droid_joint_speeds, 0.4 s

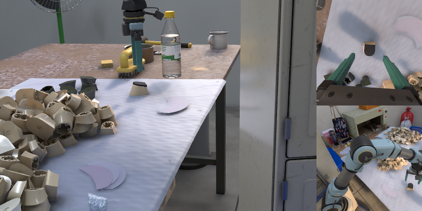R joints 43 34 -1 89 0 57 -52, 581 -525 97, -1 0 -100, -14 99 0, 80. Torso joints 581. Camera 571 878 423, -3 -95 -32, -100 5 -5

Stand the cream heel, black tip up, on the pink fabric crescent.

[0.00, 0.00, 0.00, 0.01, 0.00, -0.01, 0.00, 0.00, 0.000]
